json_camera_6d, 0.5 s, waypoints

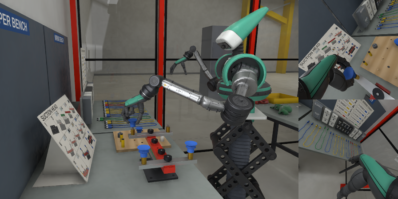R 239 -212 1810, -1 98 21, -98 -4 17, 96, tips 15 -12 123, 21 106 124, 4 106 125, -13 107 122, -28 104 102. L -74 97 1016, -7 98 20, 95 12 -28, 27, tips 15 -26 124, 24 -69 125, 6 -67 124, -10 -43 56, -22 -42 51. Base. Camera 463, 1 -98 -20
{"right": {"position": [0.239, -0.212, 1.810], "rotation": [-0.180, 0.203, -0.962, -0.984, -0.044, 0.174], "gripper": 0.096, "thumb": [0.015, -0.012, 0.123], "index": [0.021, 0.106, 0.124], "middle": [0.004, 0.106, 0.125], "ring": [-0.013, 0.107, 0.122], "little": [-0.028, 0.104, 0.102]}, "left": {"position": [-0.074, 0.097, 1.016], "rotation": [0.303, -0.176, 0.937, 0.951, 0.123, -0.284], "gripper": 0.027, "thumb": [0.015, -0.026, 0.124], "index": [0.024, -0.069, 0.125], "middle": [0.006, -0.067, 0.124], "ring": [-0.010, -0.043, 0.056], "little": [-0.022, -0.042, 0.051]}, "base": [0.000, 0.000, 0.000]}

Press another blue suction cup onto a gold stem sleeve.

{"right": {"position": [0.239, -0.212, 1.809], "rotation": [-0.183, 0.199, -0.963, -0.983, -0.042, 0.178], "gripper": 0.096, "thumb": [0.015, -0.012, 0.123], "index": [0.021, 0.106, 0.124], "middle": [0.004, 0.106, 0.125], "ring": [-0.013, 0.107, 0.122], "little": [-0.028, 0.104, 0.102]}, "left": {"position": [-0.074, 0.104, 1.017], "rotation": [0.303, -0.175, 0.937, 0.951, 0.122, -0.284], "gripper": 0.012, "thumb": [0.017, -0.044, 0.119], "index": [0.022, -0.058, 0.123], "middle": [0.006, -0.060, 0.122], "ring": [-0.010, -0.043, 0.056], "little": [-0.021, -0.041, 0.051]}, "base": [0.000, 0.000, 0.000]}
